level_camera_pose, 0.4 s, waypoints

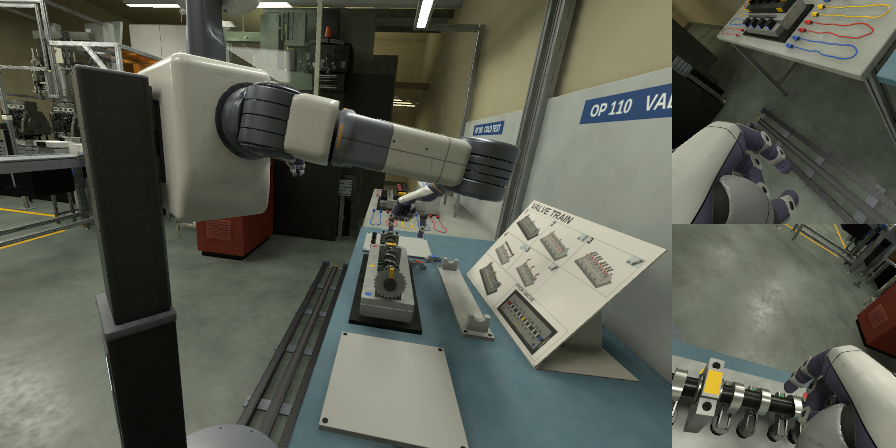R 220 249 848, -6 100 -5, -86 -3 50, 49, tips 15 3 124, 15 91 126, 6 44 74, -10 41 65, -21 39 58. L -164 167 1294, 0 100 0, -52 0 -85, 0, tips 16 -48 121, 21 -80 125, 6 -43 74, -10 -40 66, -22 -39 59. Base. Camera 1270, 2 28 96, 100 -7 0
R555562462494600495414497550049t500500500i500500500m500500500r500500500l500500500 L459542574500600500448500415000t500500500i500500500m500500500r500500500l500500500 B500500500

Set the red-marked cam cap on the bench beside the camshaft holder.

R568567475485599495445495583049m500500499r500500501l500500501 L459542573t500499500
